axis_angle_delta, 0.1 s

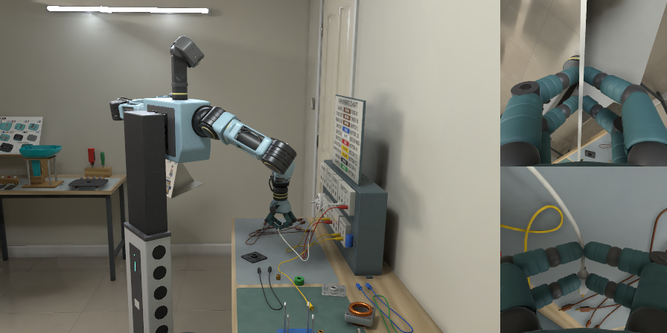R 357 -269 80, 6 3 -100, -46 89 0, 0, tips 19 -8 109, 19 8 109, -19 9 109, -19 -11 108. L 247 519 360, -25 0 -97, 97 0 -25, 0, tips 19 4 129, 19 -9 129, -19 -9 130, -19 3 129. Base. Camera -796 -1581 713, 59 78 -21, 80 -60 1

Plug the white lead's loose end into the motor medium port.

right position: 1.0 -1.6 1.2; rotation: 0.00 0.02 -1.00 31.0; thumb: 0.0 0.3 -0.2; index: 0.0 -0.5 -0.3; middle: 0.0 -0.4 -0.2; ring: 0.0 0.4 -0.2
left position: 0.0 0.0 0.1; rotation: 0.94 -0.34 -0.03 0.2; thumb: 0.0 -1.8 -1.1; index: -0.1 3.2 -2.4; middle: 0.1 3.8 -3.3; ring: 0.1 -3.4 -2.8
base: 0.0 0.0 0.0
